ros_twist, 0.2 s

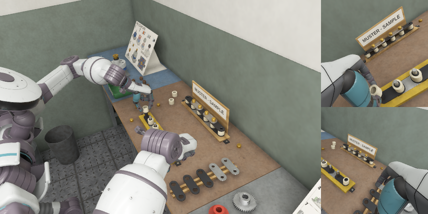R 635 -334 1024, -6 25 -97, 97 26 0, 54, tips 22 7 153, 21 108 155, 9 54 93. L 687 154 933, 0 0 -100, -100 -1 0, 13, tips 21 -34 153, 23 -80 155, 9 -55 79. Base. Camera 391 -887 1693, 28 76 -58, 91 -41 -10

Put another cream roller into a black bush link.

right_twist: {linear: {x: 0.000, y: 0.000, z: 0.000}, angular: {x: 0.00, y: 0.00, z: 0.00}}
right_gripper: {position: 0.053}
right_thumb: {thumb_x: 0.000, thumb_y: 0.000, thumb_z: 0.000}
right_index: {index_x: 0.000, index_y: 0.000, index_z: 0.000}
right_middle: {middle_x: 0.000, middle_y: 0.000, middle_z: 0.000}
left_twist: {linear: {x: -0.002, y: -0.001, z: -0.003}, angular: {x: 0.01, y: -0.02, z: 0.00}}
left_gripper: {position: 0.000}
left_thumb: {thumb_x: 0.000, thumb_y: 0.000, thumb_z: 0.000}
left_index: {index_x: 0.000, index_y: 0.000, index_z: 0.000}
left_middle: {middle_x: 0.000, middle_y: 0.000, middle_z: 0.000}
cmd_vel: {linear: {x: 0.000, y: 0.000}, angular: {z: 0.00}}
